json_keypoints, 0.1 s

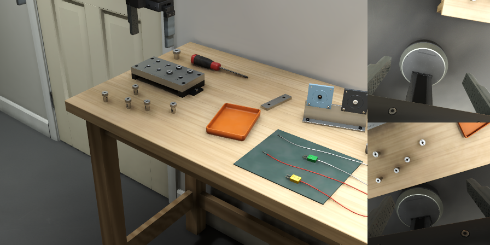R 635 -261 237, 0 0 -100, 0 -100 0, 110. L 455 47 313, 0 0 -100, 0 -100 0, 110. Camera -102 -1106 669, 60 61 -51, 70 -71 -2
{"right": {"points": [634.9, -260.6, 357.0, 635.2, -195.5, 237.0, 635.1, -325.5, 237.0]}, "left": {"points": [454.9, 46.9, 433.5, 454.8, -18.1, 313.4, 454.8, 111.9, 313.5]}}

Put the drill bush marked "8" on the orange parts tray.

{"right": {"points": [634.7, -260.0, 355.8, 635.0, -195.3, 235.7, 635.1, -325.3, 236.0]}, "left": {"points": [454.9, 46.8, 432.4, 454.8, -18.2, 312.4, 454.9, 111.8, 312.5]}}
